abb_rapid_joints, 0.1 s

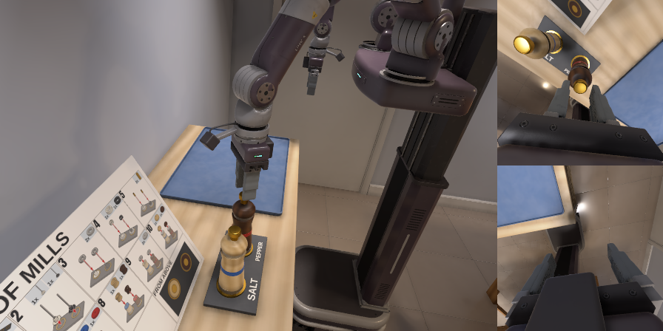R joints 7 10 47 125 -9 -2 2, 266 -211 1064, 0 0 -100, 0 -100 0, 94. L joints 41 47 27 72 0 34 167, 409 489 1037, 0 0 -100, 48 -88 0, 36. Torso joints 923. Base. Camera 346 1034 1431, 9 -85 -52, -98 -16 8
T_ROB_R: MoveAbsJ [6.7,10.0,47.1,124.7,-8.6,-1.8,1.8], vmax, fine, tool0;
T_ROB_R: g_MoveTo 94.0;
T_ROB_L: MoveAbsJ [40.8,46.7,27.0,72.3,0.5,33.8,167.2], vmax, fine, tool0;
T_ROB_L: g_MoveTo 36.2;
Set_torso [922.6];
Set_base [0.0,0.0,0.0];

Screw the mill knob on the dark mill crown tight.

T_ROB_L: MoveAbsJ [40.7,47.9,27.1,71.5,0.4,33.3,167.2], vmax, fine, tool0;
Set_base [0.0,0.2,0.0];
